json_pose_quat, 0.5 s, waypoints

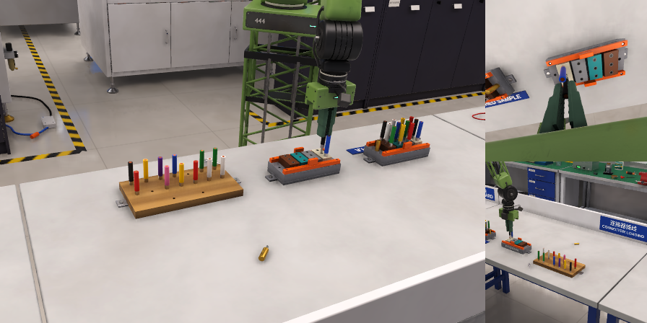R 814 215 91, 0 0 -100, 62 -78 0, 9. Base. Camera 1939 210 583, -87 -15 -46, -20 98 6
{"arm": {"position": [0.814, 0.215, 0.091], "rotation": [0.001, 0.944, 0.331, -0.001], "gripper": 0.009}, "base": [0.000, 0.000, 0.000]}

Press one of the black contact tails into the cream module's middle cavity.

{"arm": {"position": [0.814, 0.215, 0.078], "gripper": 0.000}}
